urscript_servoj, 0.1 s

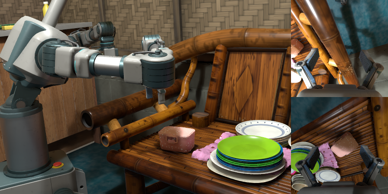R joints 112 53 -77 127 89 -98 73, 482 -200 229, 0 0 -100, 0 100 0, 96. L joints 120 49 -74 136 99 -101 88, 425 161 279, 0 0 -100, 0 100 0, 96. Torso joints 21. Base. Camera -56 -1349 577, 38 89 -25, 91 -41 -7
servoj([1.9573, 0.9312, -1.3380, 2.2134, 1.5471, -1.7120, 1.2683]) # right
rq_move(0) # right
servoj([2.0863, 0.8482, -1.2994, 2.3679, 1.7263, -1.7555, 1.5318]) # left
rq_move(0) # left
set_torso([0.021])
set_base([0.000, 0.000, 0.0000])

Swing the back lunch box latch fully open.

servoj([1.9544, 0.9440, -1.3356, 2.2206, 1.5465, -1.7066, 1.2632]) # right
servoj([2.0915, 0.8354, -1.3006, 2.3683, 1.7295, -1.7597, 1.5449]) # left
set_base([0.030, 0.025, 0.0509])
